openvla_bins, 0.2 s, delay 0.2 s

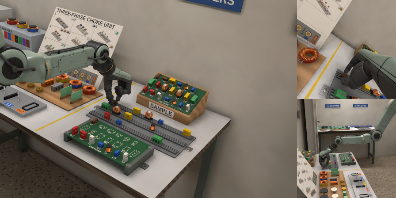R -134 -2 1296, -9 88 47, 64 -31 70, 6, tips 19 39 149, 21 75 150, 8 52 90, -13 49 79. Base. Camera 628, 12 -89 -45

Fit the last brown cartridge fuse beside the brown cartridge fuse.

128 128 128 128 128 128 0 128 129 128 128 125 128 128 128 128 128 128 128 128 128 128
